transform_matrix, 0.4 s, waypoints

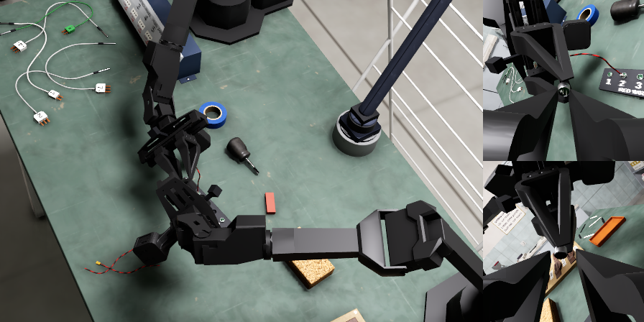R 435 -7 149, 23 97 1, 72 -16 -67, 20. L 451 13 159, -30 -81 -50, -35 58 -73, 9. Camera 817 582 1227, -37 -43 -82, -84 53 10
right matrix: 0.655 0.719 0.231 0.435 -0.163 -0.164 0.973 -0.007 0.738 -0.675 0.010 0.149; gripper: 0.020
left matrix: -0.885 -0.354 -0.303 0.451 0.045 0.582 -0.812 0.013 0.464 -0.732 -0.499 0.159; gripper: 0.009

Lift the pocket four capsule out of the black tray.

right matrix: 0.653 0.722 0.228 0.434 -0.164 -0.159 0.973 -0.006 0.739 -0.673 0.014 0.150; gripper: 0.004
left matrix: -0.886 -0.353 -0.302 0.451 0.044 0.584 -0.810 0.013 0.462 -0.731 -0.502 0.158; gripper: 0.006
